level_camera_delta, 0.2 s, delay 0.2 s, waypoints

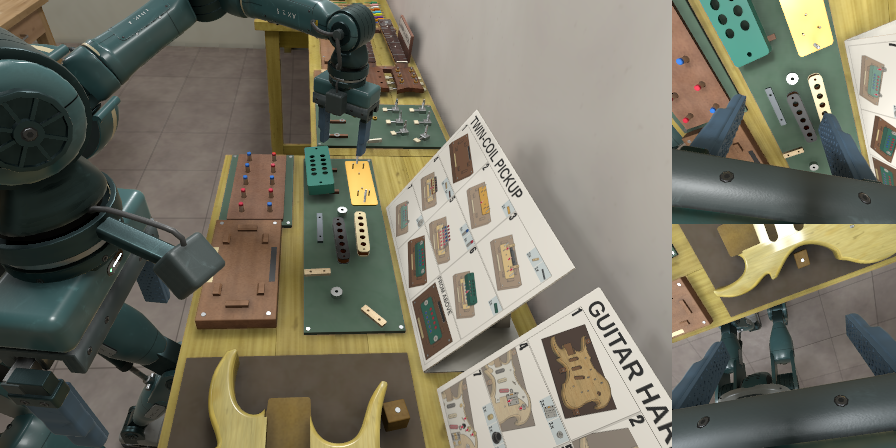R -148 307 177, 0 100 0, -7 0 -100, 110. L 35 443 708, -1 100 0, 86 0 -52, 70. Base. Camera 1471, 3 68 73, 100 -5 0

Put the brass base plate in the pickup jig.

R500500500 L542557575500453499499 B500500500
